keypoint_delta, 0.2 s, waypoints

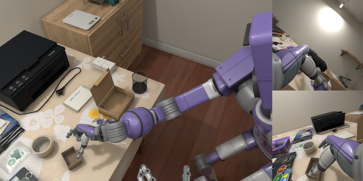R -252 833 398, -60 70 -39, -55 0 84, 61, tips 15 -5 124, 15 98 125, 6 44 74, -10 40 66. L 76 568 203, -12 16 98, 97 21 9, 96, tips 15 12 123, 21 -106 124, 4 -106 125, -13 -107 122. Camera 937, 0 77 64, 100 0 0

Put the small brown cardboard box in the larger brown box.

R493501497511502494501502498t500500500i500501500m500500501r500499500
